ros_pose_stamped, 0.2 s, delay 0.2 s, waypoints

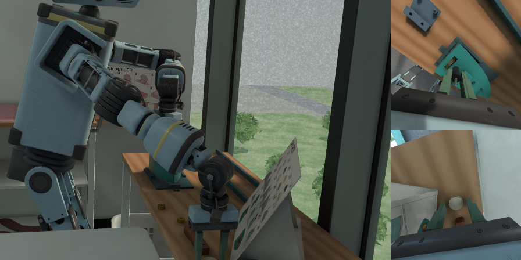R 385 -708 827, 0 0 -100, -99 -12 0, 48. L 327 22 920, 0 0 -100, 60 -80 0, 20. Base. Camera 160 -1873 1394, 14 97 -21, 99 -13 6
right_pose: {position: {x: 0.3850, y: -0.7079, z: 0.8273}, orientation: {x: -0.748, y: 0.663, z: 0.000, w: 0.000}}
right_gripper: {position: 0.0480}
left_pose: {position: {x: 0.3268, y: 0.0224, z: 0.9196}, orientation: {x: -0.949, y: -0.316, z: 0.001, w: 0.001}}
left_gripper: {position: 0.0196}
base: {forward: 0.0000, left: 0.0000, turn_left: 0.000}

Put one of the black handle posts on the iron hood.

right_pose: {position: {x: 0.3849, y: -0.7081, z: 0.8163}, orientation: {x: -0.748, y: 0.664, z: -0.002, w: 0.000}}
left_pose: {position: {x: 0.3269, y: 0.0222, z: 0.9076}, orientation: {x: -0.949, y: -0.316, z: -0.002, w: 0.001}}
left_gripper: {position: 0.0114}
base: {forward: 0.0004, left: -0.0004, turn_left: 0.000}
